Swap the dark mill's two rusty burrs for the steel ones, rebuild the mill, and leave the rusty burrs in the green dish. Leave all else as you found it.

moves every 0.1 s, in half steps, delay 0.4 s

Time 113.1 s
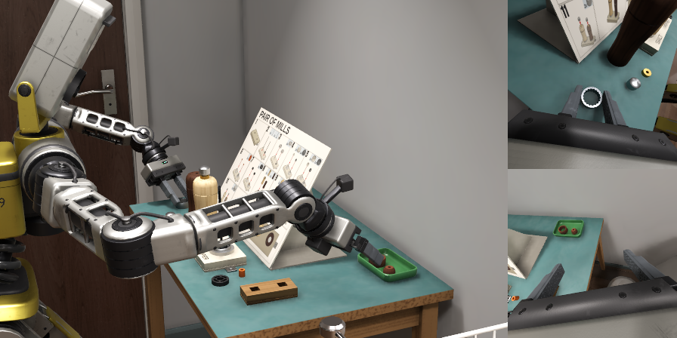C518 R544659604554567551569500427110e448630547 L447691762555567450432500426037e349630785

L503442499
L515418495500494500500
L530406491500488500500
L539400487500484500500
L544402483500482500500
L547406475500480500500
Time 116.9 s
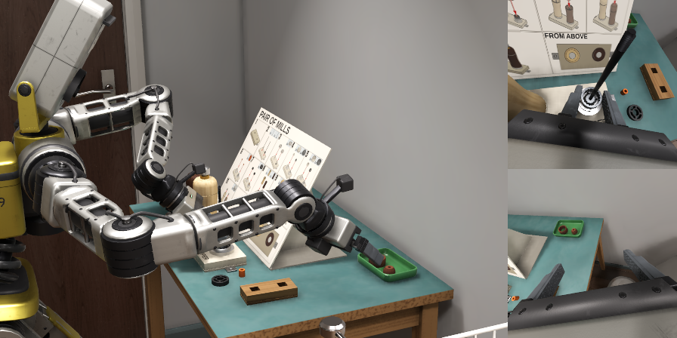C518 R544660604554567551569500427110e448630547 L478680676574567502502500400036e434619743

L500514500
hold
hold
hold
L500502500
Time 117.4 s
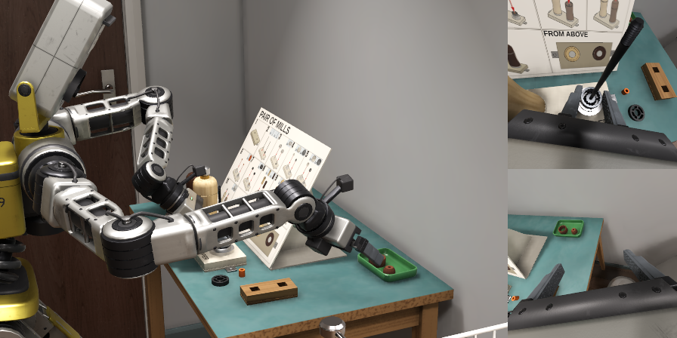C518 R544660604554567551569500427110e448630547 L479682676574567502502500400036e435621743

L500504500500500500510
L500504500500500500508
hold
hold
L496498500
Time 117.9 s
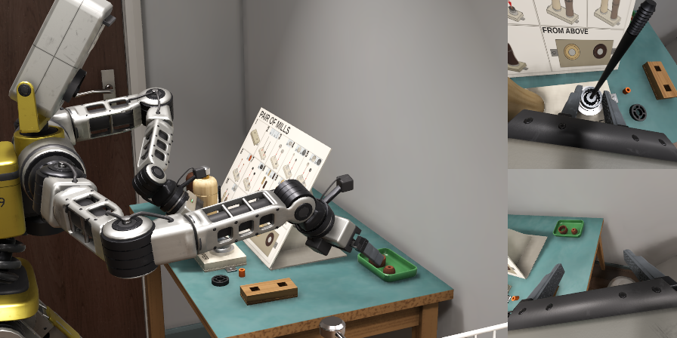C518 R544659604554567551569500427110e448630547 L479683676574567502502500400036e435621743

L479482499
L462466497500500500493
L451470483500502500500
L452486464500506500500e511490472
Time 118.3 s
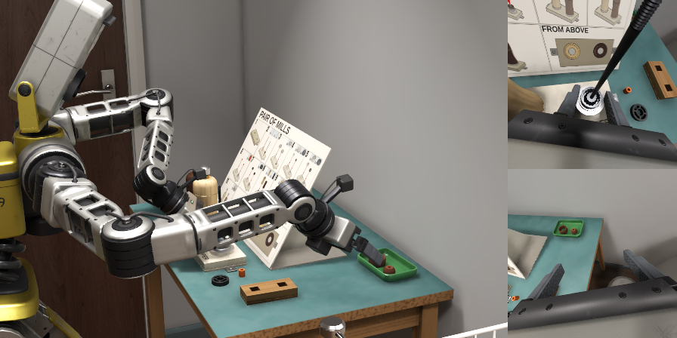C518 R544659604554567551569500427110e448630547 L479684676574567502502500400044e435621743

L474506445500508500500e520502451
L504522434500510500500e521518445
L542530434500514500500e516520456
L567530443500516500500e511518464
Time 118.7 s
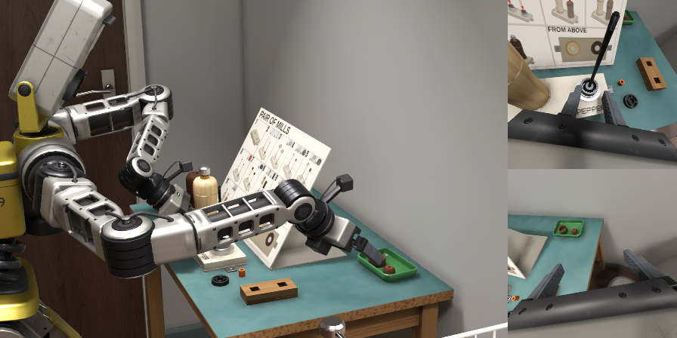C518 R544659604554567551569500427110e448630547 L469678672574567500500500400037e435618740

L568522458500514500500
L552514474500510500500
L529506488
hold
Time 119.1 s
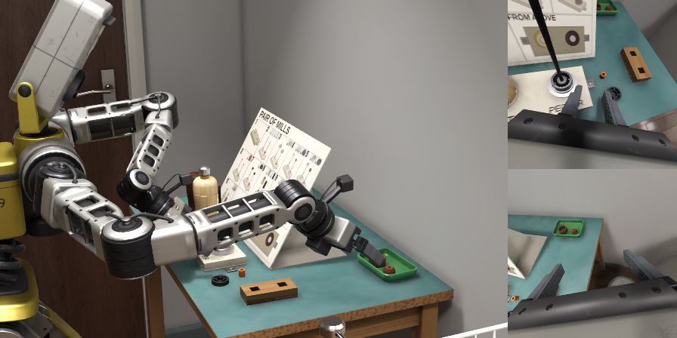C518 R544659604554567551568500427110e448630547 L476684659574567493491500400037e439622730

hold
hold
hold
hold
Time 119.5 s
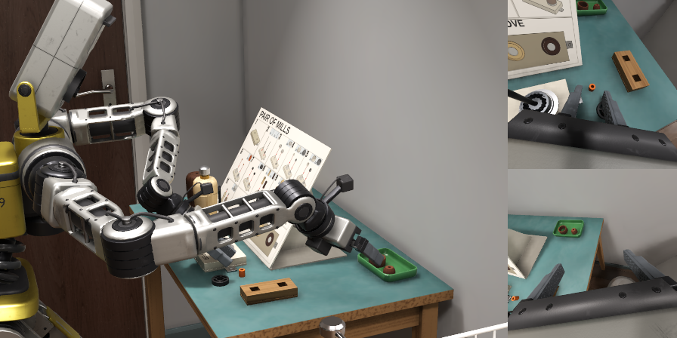C518 R544659604554567551569500427110e448630547 L483685655573567490486500401037e440623728

hold
L500502500
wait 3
L516514498
L529528495
L534532496
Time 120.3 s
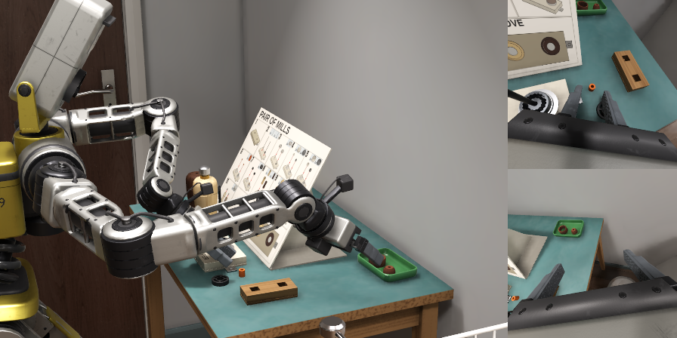C518 R544659604554567551569500427110e448630547 L483686655574567490486500401037e440624728

L528526497
L516514498
hold
L500500500
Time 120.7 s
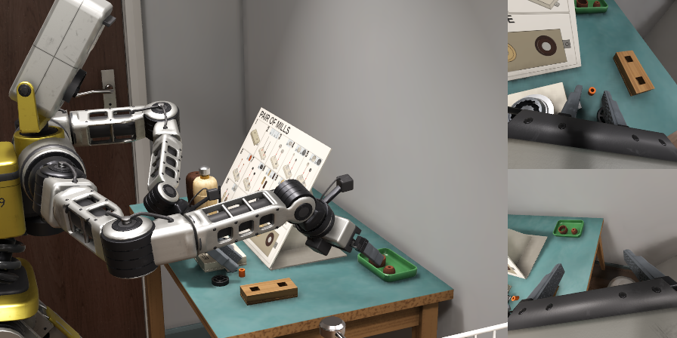C518 R544660604554567551569500427110e448630547 L488690654574567490487500401037e440627727

L500500500500500500471
hold
hold
hold
hold
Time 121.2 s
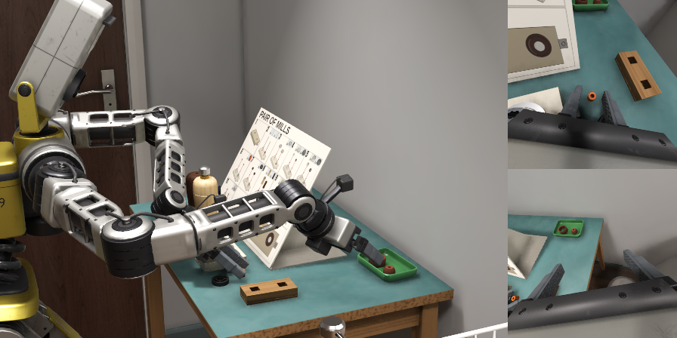C518 R544659604554567551569500427110e448630547 L490692654574567490486500401037e440628726

L500500500500500500495
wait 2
L500472500
L499442502e497460508
L496416507500498500500e494444513
L493402515500494500500e490438515
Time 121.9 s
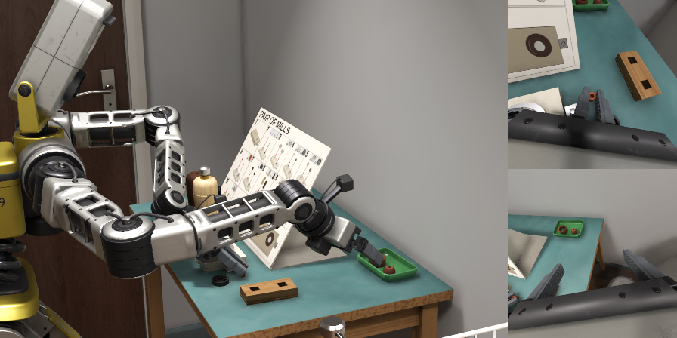C518 R544659604554567551569500427110e448630547 L490692654574567490487500401013e440628726

L490396522500492500500e485436524
L485398531500490500500e480436528
L477404543500490500500
L474410552500490500500
